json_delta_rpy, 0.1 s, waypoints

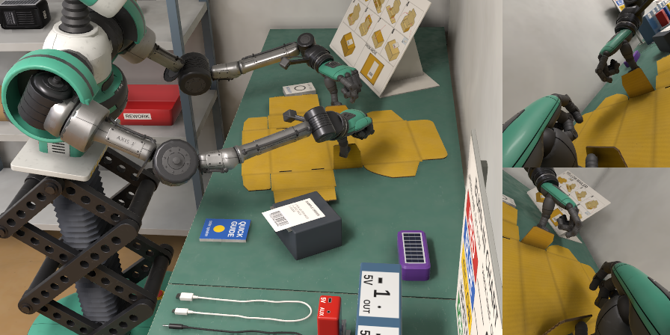R 689 63 68, 20 34 -92, 45 80 40, 31, tips 15 15 107, 16 79 108, 6 44 74, -10 40 66, -22 39 60. L 668 245 72, 33 -42 -85, -56 63 -53, 31, tips 16 -15 107, 16 -78 107, 6 -43 74, -10 -40 66, -22 -39 60. Base. Camera 708 -1508 982, -15 84 -53, 99 13 -8

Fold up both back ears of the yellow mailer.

{"right": {"position": {"x": -6.2, "y": 0.4, "z": 1.2}, "rotation": {"roll": 0.2, "pitch": 0.0, "yaw": -0.7}, "grip": 0.31, "thumb": {"thumb_x": 1.1, "thumb_y": 0.2, "thumb_z": -0.1}, "index": {"index_x": -0.4, "index_y": 0.1, "index_z": -0.2}, "middle": {"middle_x": 0.0, "middle_y": 0.0, "middle_z": 0.1}, "little": {"little_x": 0.0, "little_y": -0.4, "little_z": -0.2}}, "left": {"position": {"x": -2.1, "y": -0.4, "z": 1.2}, "rotation": {"roll": -0.1, "pitch": -0.1, "yaw": -0.7}, "thumb": {"thumb_x": 0.1, "thumb_y": -0.1, "thumb_z": 0.0}, "index": {"index_x": 0.2, "index_y": -0.1, "index_z": 0.0}, "middle": {"middle_x": 0.0, "middle_y": 0.0, "middle_z": 0.1}, "ring": {"ring_x": -0.3, "ring_y": -0.1, "ring_z": -0.7}, "little": {"little_x": 0.6, "little_y": -0.2, "little_z": -0.7}}, "base": {"forward": 0.0, "left": 0.2, "turn_left": 0.0}}
